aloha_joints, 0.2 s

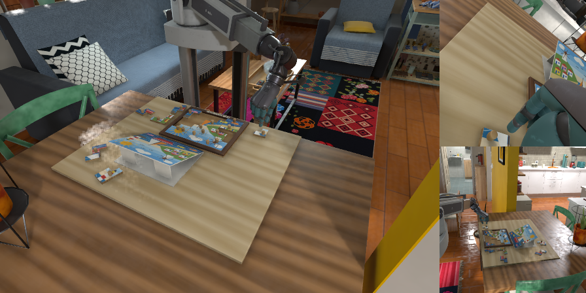R joints -61 77 114 -39 -74 91, 451 472 67, 0 0 -100, 94 -35 0, 7, tips 14 29 122, 15 66 123, 6 36 87, -9 31 78, -19 32 70. Torso joints 702. Base. Camera 1255 635 596, -72 -30 -63, -39 92 0
[-1.060, 1.336, 0.114, -0.678, -1.292, 1.593, 0.07, 0.014, 0.029, 0.122, 0.015, 0.066, 0.123, 0.006, 0.036, 0.087, -0.009, 0.031, 0.078, -0.019, 0.032, 0.070, 0.702, 0.000, 0.000, 0.000]

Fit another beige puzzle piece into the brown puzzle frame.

[-1.053, 1.323, 0.120, -0.681, -1.277, 1.596, 0.07, 0.015, 0.029, 0.122, 0.016, 0.066, 0.123, 0.006, 0.036, 0.087, -0.008, 0.031, 0.078, -0.018, 0.032, 0.071, 0.702, 0.000, 0.000, 0.000]
